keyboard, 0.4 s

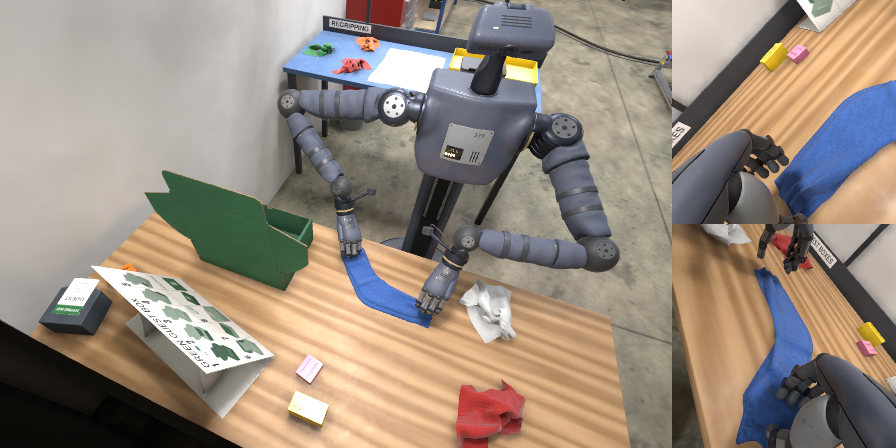R 79 936 685, 0 100 0, 29 0 -96, 30, tips 15 25 124, 21 69 125, 4 71 125, -13 72 121, -28 74 109. L 294 899 476, 0 100 0, 61 0 79, 56, tips 15 -12 124, 21 -83 125, 4 -83 125, -13 -83 122, -28 -84 109. Base. Camera 962, 2 76 65, 100 -2 0

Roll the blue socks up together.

R> w2 z4 thumb -1 -8 1 index 0 5 0 middle 0 1 1 L> a2 r8 s3 e13
